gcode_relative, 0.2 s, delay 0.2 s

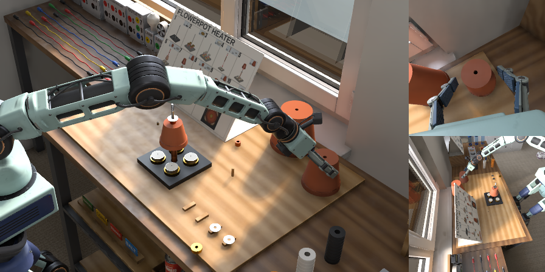R 765 -390 105, 62 -22 -76, -34 -94 0, 109. Base. Camera -378 -1082 1217, 55 56 -62, 71 -70 0

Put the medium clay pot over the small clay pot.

G91 G1 X0.0 Y0.0 Z0.0 A0.0 B0.0 C0.0 S76.9
